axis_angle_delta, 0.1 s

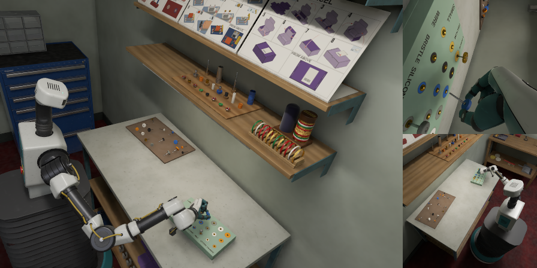R 620 -494 90, 81 -20 -56, 26 97 2, 9, tips 16 29 124, 16 62 126, 7 44 67, -10 42 60, -21 40 54. Base. Camera -11 -1204 1189, 49 66 -57, 85 -51 13

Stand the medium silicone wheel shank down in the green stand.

position: 0.0 -0.2 -1.2; rotation: 0.91 -0.41 0.00 0.4; gripper: 0.0; thumb: 0.0 0.5 -0.1; index: 0.1 -0.5 -0.1; middle: 0.0 0.0 0.0; ring: 0.0 0.0 0.0; little: 0.1 0.0 0.0
base: 0.0 0.0 0.0
